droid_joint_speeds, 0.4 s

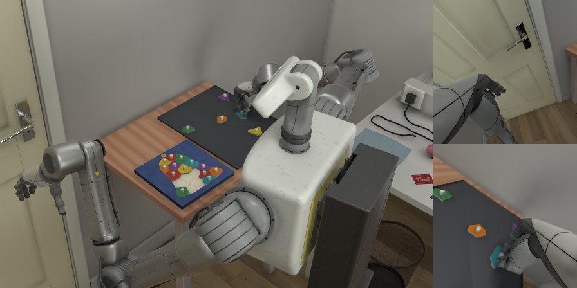R joints 2 85 -36 96 43 -30 59, 520 -665 25, 0 0 -100, 95 -33 0, 2, tips 16 38 134, 17 65 135, 7 47 80, -11 43 71. L joints 37 12 -6 117 9 -115 20, 635 225 224, 0 0 -100, -100 0 0, 104, tips 9 10 133, 25 -112 135, 6 -113 135, -11 -113 131. Torso joints 742. Base. Camera -297 971 1341, 38 -68 -63, -86 -51 3

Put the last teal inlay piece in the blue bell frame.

[-0.01, 0.02, 0.01, 0.03, 0.01, -0.01, 0.01, 1.00, -0.001, 0.002, -0.002, 0.000, -0.002, 0.000, 0.000, 0.000, -0.004, 0.000, 0.000, -0.005, 0.00, 0.00, 0.00, 0.00, 0.00, 0.00, 0.00, 0.00, 0.000, 0.000, 0.000, 0.000, 0.000, 0.000, 0.000, 0.000, 0.000, 0.000, 0.000, 0.000, 0.000, 0.000, 0.000, 0.000]
